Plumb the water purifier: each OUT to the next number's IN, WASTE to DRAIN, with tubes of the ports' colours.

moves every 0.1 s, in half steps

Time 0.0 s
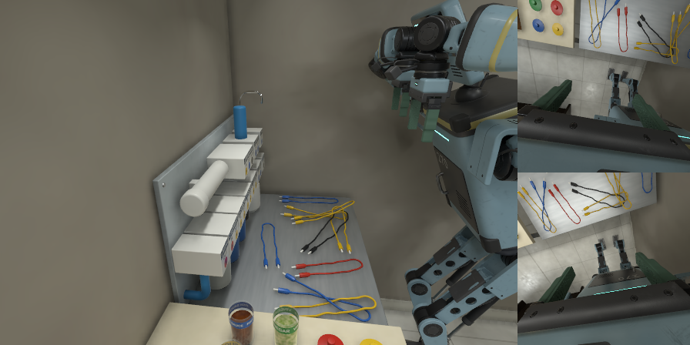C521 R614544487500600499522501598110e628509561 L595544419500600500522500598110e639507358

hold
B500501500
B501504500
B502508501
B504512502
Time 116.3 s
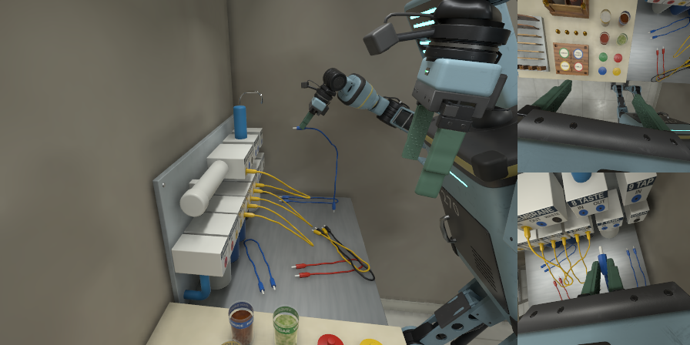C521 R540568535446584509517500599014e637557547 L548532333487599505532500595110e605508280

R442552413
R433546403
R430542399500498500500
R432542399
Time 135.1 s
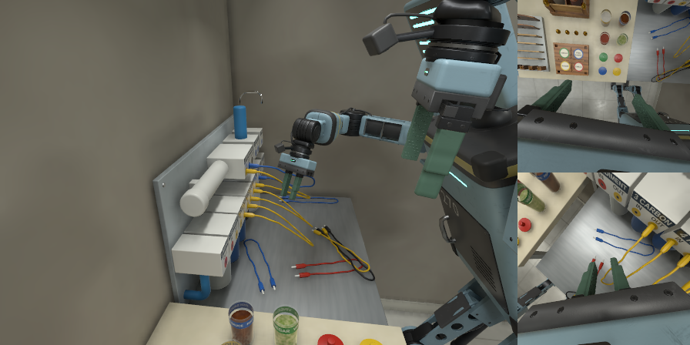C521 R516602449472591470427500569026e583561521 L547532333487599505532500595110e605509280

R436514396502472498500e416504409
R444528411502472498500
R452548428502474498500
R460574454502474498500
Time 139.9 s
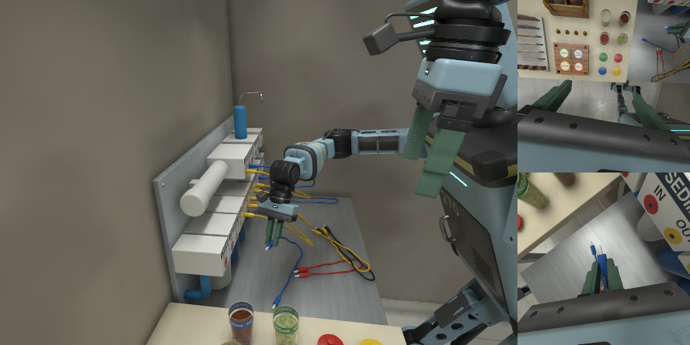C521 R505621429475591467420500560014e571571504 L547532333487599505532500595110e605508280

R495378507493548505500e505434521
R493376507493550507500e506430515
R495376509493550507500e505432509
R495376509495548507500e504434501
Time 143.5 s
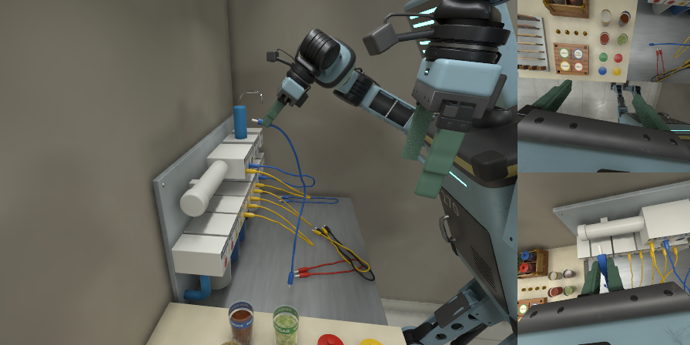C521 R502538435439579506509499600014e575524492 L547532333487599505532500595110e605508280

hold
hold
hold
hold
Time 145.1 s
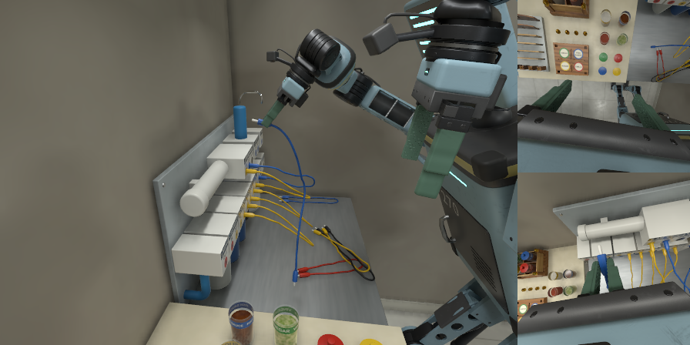C521 R502538435439579506509499600014e575524492 L547532333487599505532500595110e605508280

hold
hold
hold
hold
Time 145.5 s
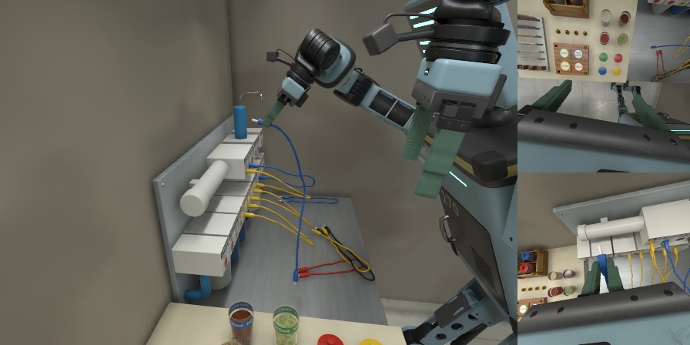C521 R502538435439579506509499600014e575524492 L547532333487599505532500595110e605508280

hold
hold
hold
hold
hold
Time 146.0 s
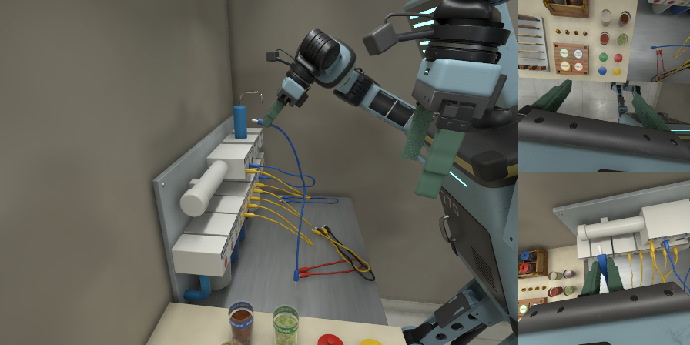C521 R502538435439579506509499600014e575524492 L547532333487599505532500595110e605508280

hold
hold
R522506517
R545512537
R570518561498502500500
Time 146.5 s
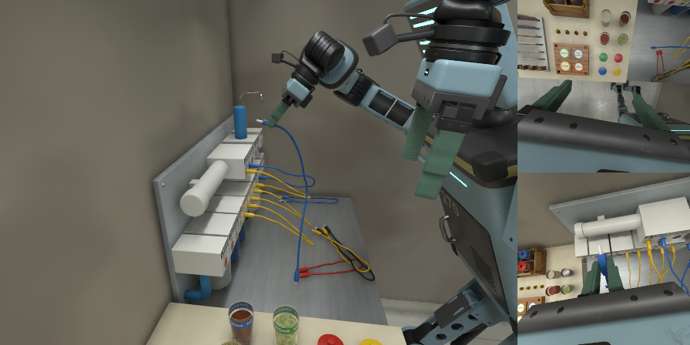C521 R507540439439579506509499600014e578525497 L547532332487599505532500595110e605508280

R588522577e551514596
R588522590500502498500e562518600
R579518596500502498500e567522593
R568514605e574530590
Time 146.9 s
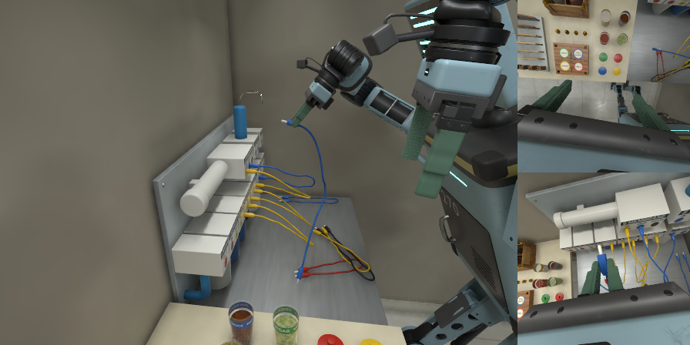C521 R525544458439579506510500599014e590530518 L547532333487599505532500595110e605508280

R558506614500502498500e581530583
R549504620
R545500622500502498500
R543500621
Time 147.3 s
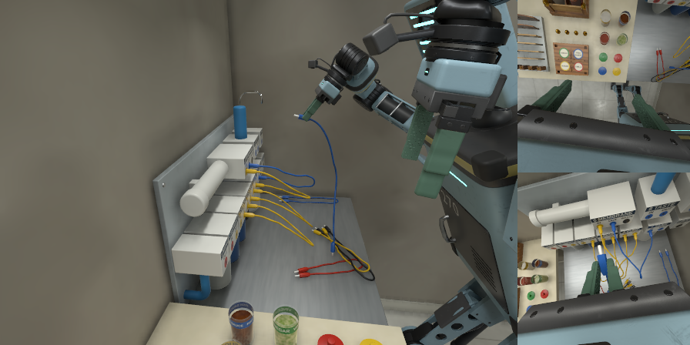C521 R536545483439579507511500599014e609538536 L547532333487599505532500595110e605508280

R543500621500504498500
R543500621
R543498621e586536531
R543500621500502500500e586530523
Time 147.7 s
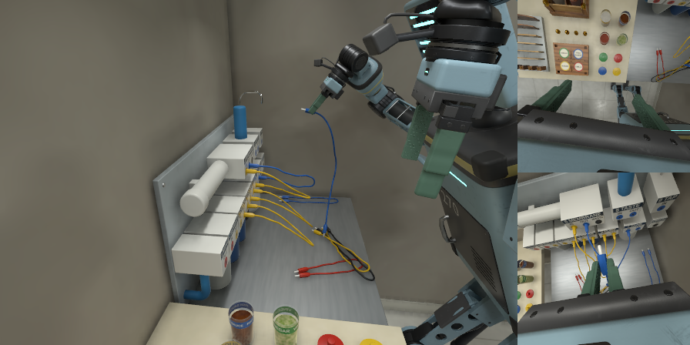C521 R546545510440580508513500599014e628547545 L547532333487599505532500595110e605508280

R543500619
R543498621500502500500
R541500623
R534500624500504498500
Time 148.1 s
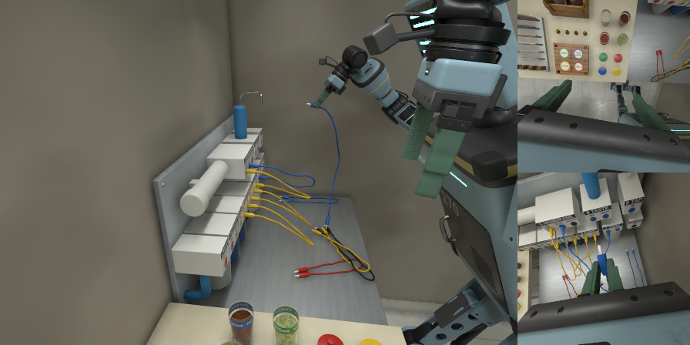C521 R555545537440579508514500599014e643554547 L547532333487599505532500595110e605508280

R528502623
R523504617
R517514606
R505532576500502498500
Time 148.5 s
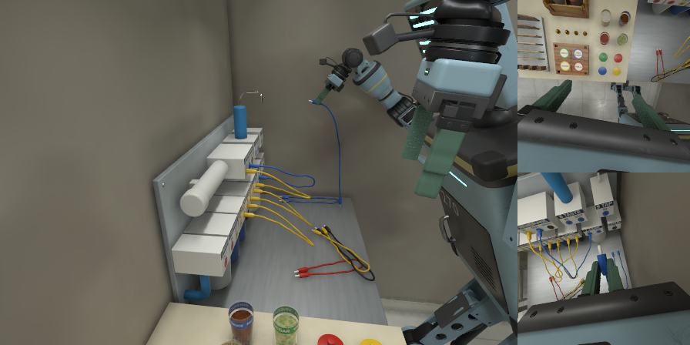C521 R561547565440580509515501599014e648557548 L547532333487599505532500595110e605508280

R496550542501502496500
R485568508501502494500
R474578482499500492500
R459576462499500490500
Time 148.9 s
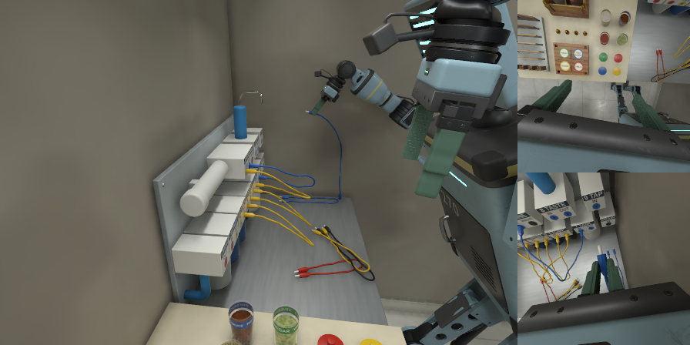C521 R558560566444582509516500599014e650559548 L547532333487599505532500595110e605508280

R443568449497500490500
R427558435498500488500
R416552425498500486500e426482497 Le500500500
R412550423498500486500
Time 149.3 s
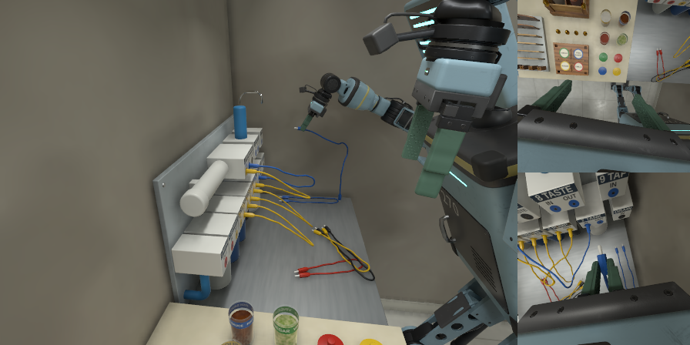C521 R542574553452588508516500599014e639557548 L547532333487599505532500595110e605508280

R412546423498500488500
R412550423498500488500
R411546428498500488500
R412542449497500490500
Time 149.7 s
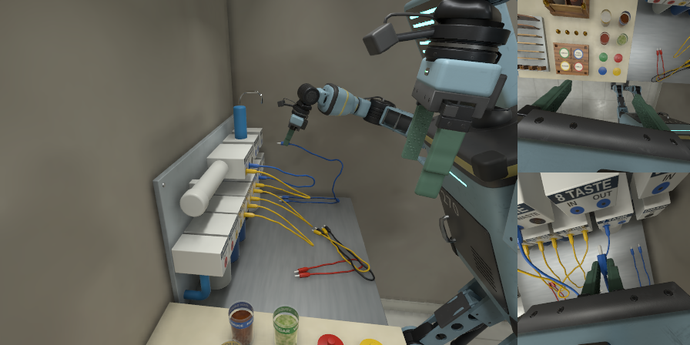C521 R523584536461592506516500599014e618555543 L547532333487599505532500595110e605508280

R418538470499500494500
R435528490
R455516502e462498480
R477506505e481492489
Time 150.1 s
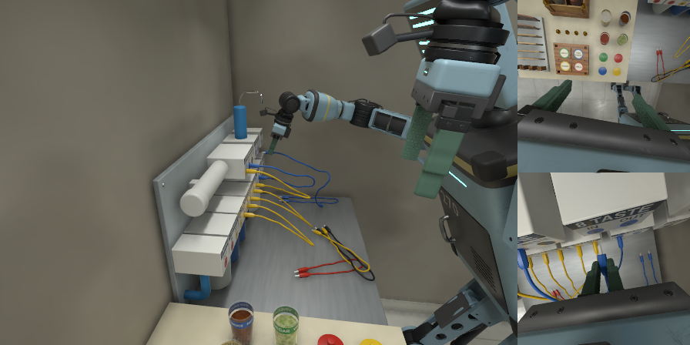C521 R508591533464593506516500599014e603555537 L547532333487599505532500595110e605508280

Re498498498
hold
hold
hold
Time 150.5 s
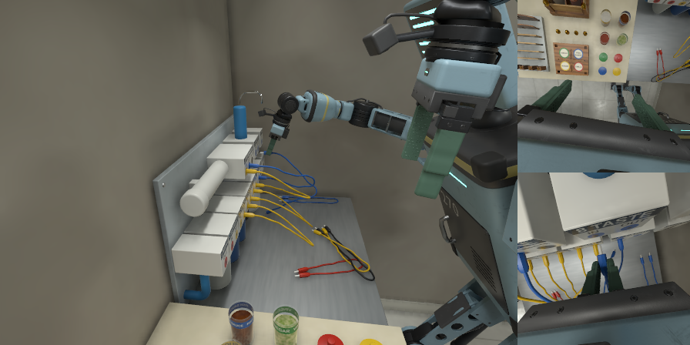C521 R507591533464593506516500599014e603555536 L547532333487599505532500595110e605509280

hold
hold
hold
hold
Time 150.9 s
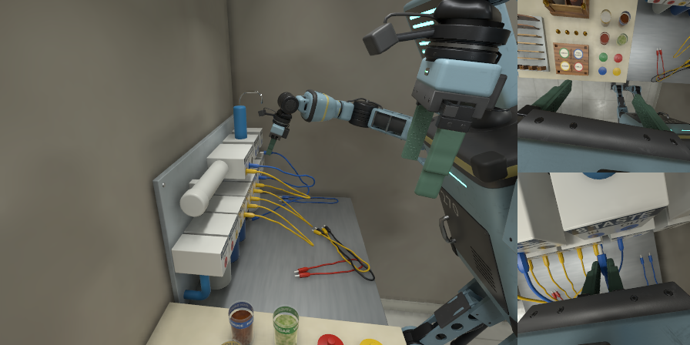C521 R507591533464593506516500599014e603555536 L547532333487599505532500595110e605509280

hold
hold
hold
hold
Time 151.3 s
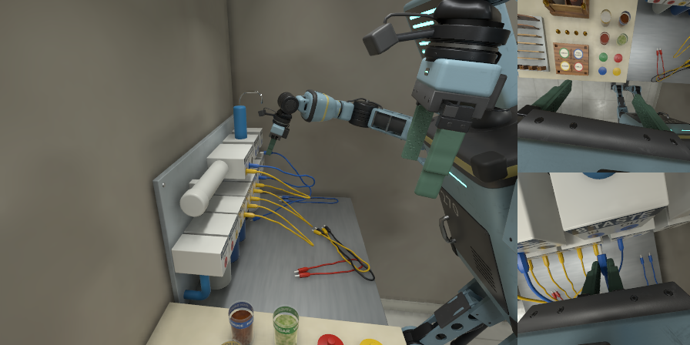C521 R507591533464593506516500599014e603555536 L547532333487599505532500595110e605509280

hold
hold
hold
hold
